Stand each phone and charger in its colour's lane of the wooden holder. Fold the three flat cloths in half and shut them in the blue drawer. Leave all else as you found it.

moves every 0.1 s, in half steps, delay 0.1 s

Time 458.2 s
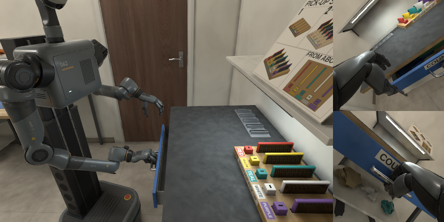C527 R475679439566575497575434497000t516544621i524552623m506546622r487548619e368614391 L471630489517599499401517504062t517493624i527414625m506414625r484414621e363594536

R522502499
Rr500499499
Rr500499499
hold
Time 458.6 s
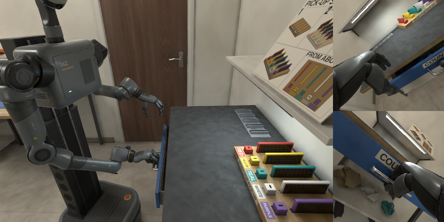C527 R477679439566575497575434497000t517544621i524552623m506546622r487547619e369614391 L471630489517599499401517504062t517493624i527414625m506414625r484414621e363594536

hold
R514500499
R519500499
R524500498
R526500499
R524500498
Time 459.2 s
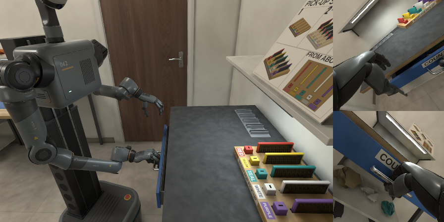C527 R478679439566575497575434497000t517544621i524552623m506546622r487547619e371614391 L471630489517599499401517504062t517493624i527414625m506414625r484414621e363594536

R524500498
R524500498
R524500498
R524500498
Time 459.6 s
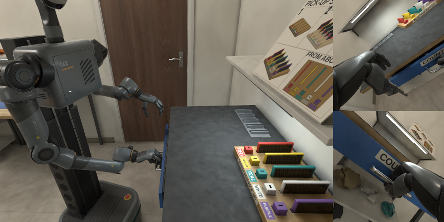C527 R481679439566575497575434497000t517544621i524552623m506546622r487547619e373614392 L471630489517599499401517504062t517493624i527414625m506414625r484414621e363594536

R524500498
R524500498
R524500498
R526500499
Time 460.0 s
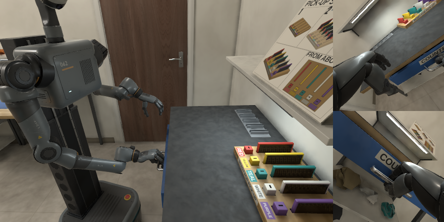C527 R483679438566575497575434497000t517544621i524552623m506546622r487547619e375614392 L471630489517599499401517504062t517493624i527414625m506414625r484414621e363594536

R526500499
R523500500
R523500500
R523500500
